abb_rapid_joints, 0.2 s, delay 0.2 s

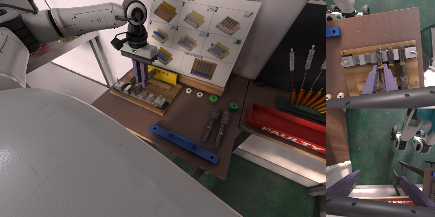R joints 118 76 -87 119 -68 113 -132, 330 -345 224, 0 0 -100, 0 100 0, 128. L joints 87 70 -86 100 -89 94 -141, 430 395 59, -6 -1 -100, -17 99 0, 18. Torso joints 251. Base. Head 38 52. Camera 129 47 453, 49 38 -78, 62 -79 0
T_ROB_R: MoveAbsJ [117.9,75.9,-86.8,119.4,-67.9,112.5,-131.8], vmax, fine, tool0;
T_ROB_R: g_MoveTo 128.0;
T_ROB_L: MoveAbsJ [87.5,70.3,-86.5,99.6,-88.6,94.0,-141.1], vmax, fine, tool0;
T_ROB_L: g_MoveTo 18.0;
Set_torso [251.0];
Set_base [0.0,0.0,0.0];
Set_head [38.0,51.7];

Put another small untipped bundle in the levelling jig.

T_ROB_L: MoveAbsJ [86.6,70.2,-86.7,99.4,-89.0,92.9,-140.2], vmax, fine, tool0;
T_ROB_L: g_MoveTo 0.0;
